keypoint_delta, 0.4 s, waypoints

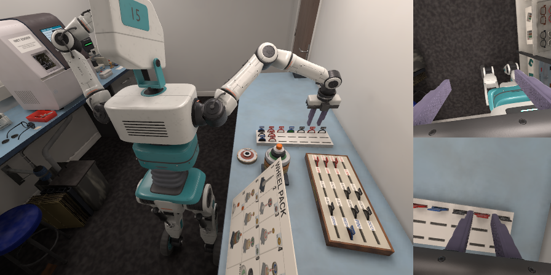R 494 613 814, 3 98 19, 99 0 -16, 36. L -350 267 991, 0 100 0, 98 0 -20, 128. Base. Camera 700, -7 62 78, 99 11 0

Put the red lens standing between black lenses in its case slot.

R501526499536500494465500506 L500500500 B500500500
